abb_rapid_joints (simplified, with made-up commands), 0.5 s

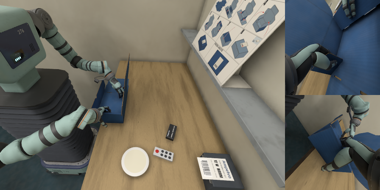R joints 20 32 -22 104 86 -78 -45, 439 -134 838, 34 8 -94, -2 100 8, 66, tips 13 4 106, 18 84 106, 4 83 106. L joints 18 16 -26 104 36 -66 10, 481 75 830, 27 -2 -96, -73 64 -22, 0, tips 13 -38 102, 18 -47 104, 3 -47 104. Torso joints 287. Base. Camera 619 -539 1405, 1 73 -68, 100 2 3
T_ROB_R: MoveAbsJ [19.6,32.1,-22.3,103.8,85.5,-77.8,-45.2], v10, fine, tool0;
T_ROB_R: g_MoveTo 66.5;
T_ROB_R: Set_thumb [12.7,4.1,105.9];
T_ROB_R: Set_index [17.6,83.7,106.0];
T_ROB_R: Set_middle [3.7,82.7,105.8];
T_ROB_L: MoveAbsJ [17.5,15.6,-25.7,103.5,35.8,-66.5,9.7], v10, fine, tool0;
T_ROB_L: g_MoveTo 0.0;
T_ROB_L: Set_thumb [13.3,-37.7,101.8];
T_ROB_L: Set_index [17.5,-46.7,104.4];
T_ROB_L: Set_middle [2.5,-47.3,104.0];
Set_torso [287.3];
Set_base [0.0,0.0,0.0];

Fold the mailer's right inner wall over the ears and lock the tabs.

T_ROB_R: MoveAbsJ [19.9,31.9,-22.5,103.8,85.3,-77.9,-44.7], v10, fine, tool0;
T_ROB_R: g_MoveTo 80.6;
T_ROB_R: Set_thumb [12.7,-8.6,103.9];
T_ROB_R: Set_index [17.6,86.2,105.5];
T_ROB_R: Set_middle [3.7,87.7,104.8];
T_ROB_L: MoveAbsJ [17.6,15.6,-25.9,102.3,35.8,-65.8,9.3], v10, fine, tool0;
T_ROB_L: Set_thumb [16.5,-54.8,93.1];
T_ROB_L: Set_index [16.7,-28.0,94.6];
T_ROB_L: Set_middle [3.2,-41.4,101.3];
Set_base [-0.1,-0.2,0.0];
